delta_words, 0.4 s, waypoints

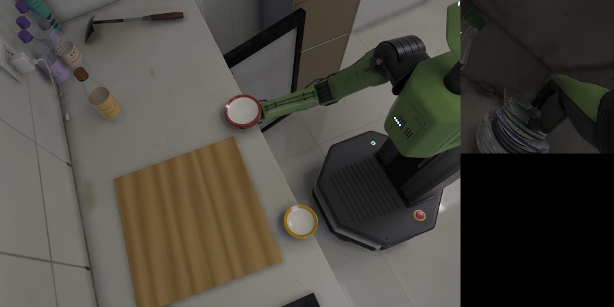R -230 1111 587, -69 71 -14, -69 -71 -14, 25, tips 15 24 124, 23 64 125, 7 64 125, -10 42 59. Base. Camera 1254, -10 90 42, 99 11 0

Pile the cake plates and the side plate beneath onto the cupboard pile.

R right 27 up 28 away 8 tipaway 1 cw 3 tipright 7 open 1t500503501i501502500m499502500r500499506 B500500500
